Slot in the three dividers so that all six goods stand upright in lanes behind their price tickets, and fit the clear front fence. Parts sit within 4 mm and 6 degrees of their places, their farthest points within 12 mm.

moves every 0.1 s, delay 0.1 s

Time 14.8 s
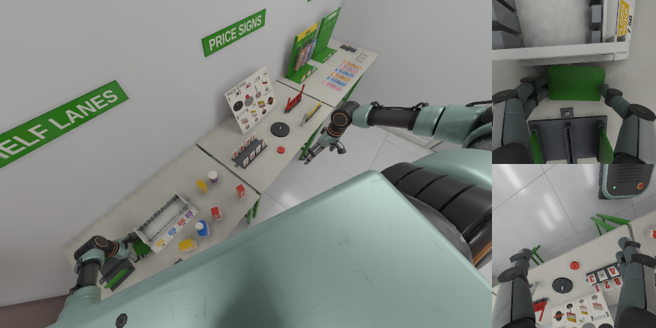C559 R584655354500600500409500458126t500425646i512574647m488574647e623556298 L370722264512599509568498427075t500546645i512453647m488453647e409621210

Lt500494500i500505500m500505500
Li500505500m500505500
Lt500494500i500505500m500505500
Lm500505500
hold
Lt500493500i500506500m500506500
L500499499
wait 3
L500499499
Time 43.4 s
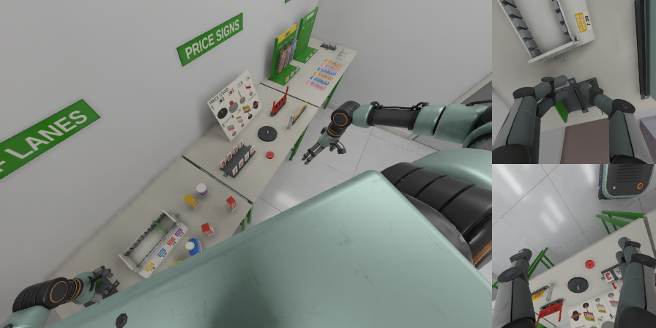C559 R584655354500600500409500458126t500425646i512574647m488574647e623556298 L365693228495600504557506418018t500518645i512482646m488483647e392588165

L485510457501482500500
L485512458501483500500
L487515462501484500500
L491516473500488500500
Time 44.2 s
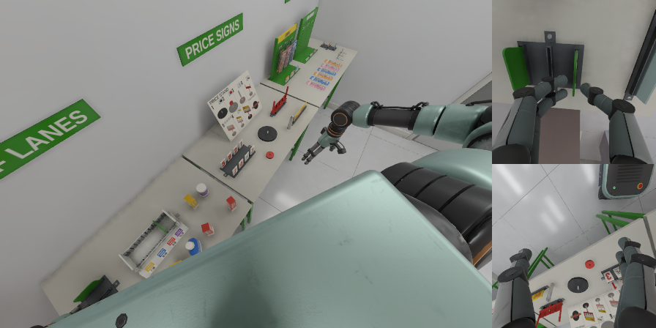C559 R584655354500600500409500458126t500425646i512574647m488574647e623556299 L357703205495600504582507443018t500518645i512482646m488483647e393585162

hold
hold
hold
L501499500
hold
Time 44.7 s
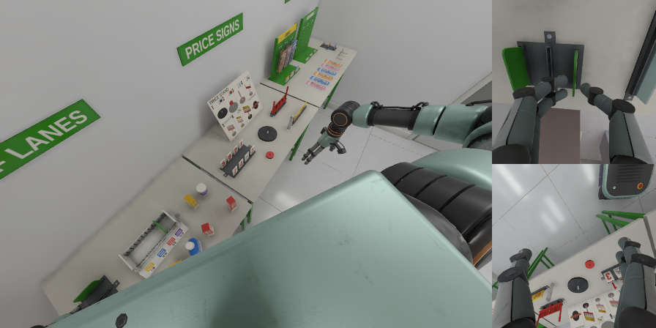C559 R584655354500600500409500458126t500425646i512574647m488574647e623556299 L357703205494600504582507443018t500518645i512482646m488483647e393586161

hold
hold
L500509501
L500519503t500497500i500503500m500504500
L501523502t500496500i500504500m500505500
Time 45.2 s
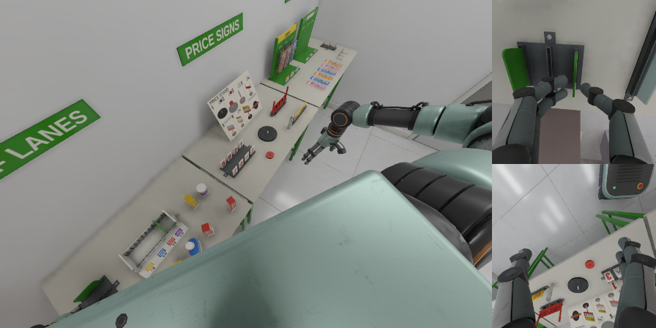C559 R584655354500600500409500458126t500425646i512574647m488574647e623556299 L357706205494600504582507443018t500518645i512482646m488483647e396591163

L501521501t500496500
L500512500t500496500i500504500m500505500
L500504499t500496500i500504500m500505500
Lt500496500i500504500m500505500
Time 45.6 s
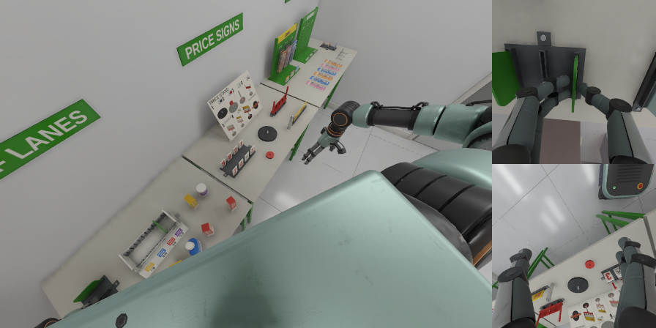C559 R584655354500600500409500458126t500425646i512574647m488574647e623556298 L357713206494600504582507443009t500513645i512487646m488488647e400598165

Lt500496500i500504500m500505500
Lt500496500i500504500m500505500
L500498500t500501500i500504500m500501499
L500489500500499501500t500501500i500504500m500500499
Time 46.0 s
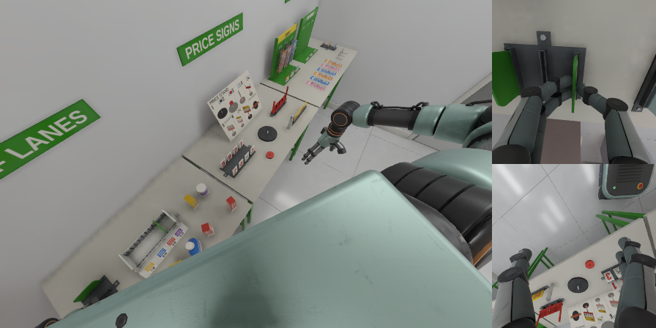C559 R584655354500600500409500458126t500425646i512574647m488574647e623556299 L357713206494600504582507443001t500510646i512491646m488492647e400598165

L501479501i500505500
L504470508501494500500t500489495i500505497m500509497
L508465517501489500500t500479490i500511494m500516493
L512469524501484500500t500473484i500516490m500522489
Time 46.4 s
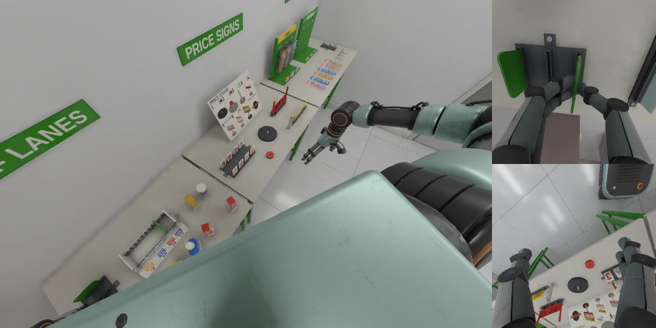C559 R584655354500600500409500458126t500425646i512574647m488574647e623556299 L357705208493600504584508446001t500511645i512494647m488492646e395589162

L514475529501482500500t500475486i500517491m500520490
L514481531501480500500
L514484531500480500500
L515488531501480500500
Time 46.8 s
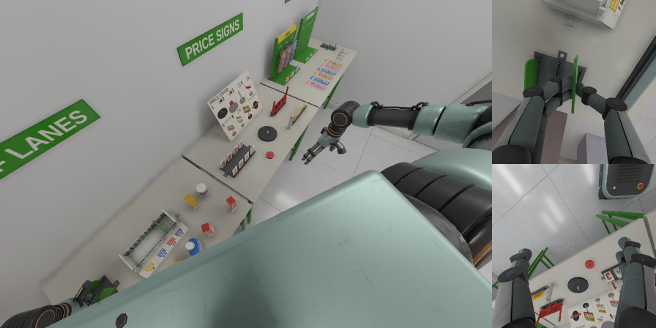C559 R584655354500600500409500458126t500425646i512574647m488574647e623556298 L363694220492600503595509471000t500508645i512493646m488494646e390584163

L515490530501480500500
L514491531501480500500
L514493531501481500500
L514494531501481499500
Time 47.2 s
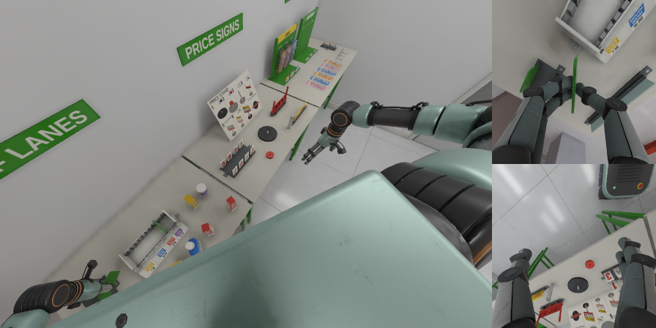C559 R584655354500600500409500458126t500425646i512574647m488574647e623556299 L369690234491600501600509500000t500508645i512493646m488494646e396595167

L514495531500480499500
L514497530500481500500
L515498531500481500500
L514498530500481500500
